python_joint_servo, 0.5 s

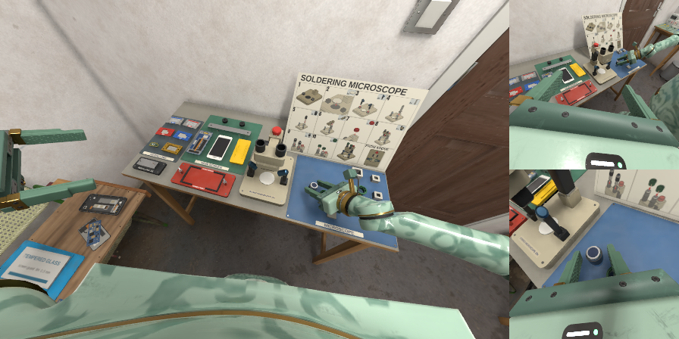R joints 45 60 -81 119 8 -36 -108, 456 -170 808, 65 47 -60, 58 -81 0, 47. L joints -27 39 67 141 -89 91 -68, 301 330 1097, 60 -70 -38, -78 -62 -10, 110. Torso joints 307. Base. Camera 149 8 1331, 56 6 -82, 11 -99 0
right.servo_j([0.790, 1.047, -1.416, 2.077, 0.135, -0.621, -1.882])
right.gripper.move(0.047)
left.servo_j([-0.471, 0.676, 1.177, 2.460, -1.553, 1.595, -1.186])
left.gripper.move(0.110)
torso.move(0.307)
base.move(0.000, 0.000, 0.000)

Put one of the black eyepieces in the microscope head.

right.servo_j([0.790, 1.027, -1.418, 2.052, 0.131, -0.616, -1.885])
right.gripper.move(0.007)
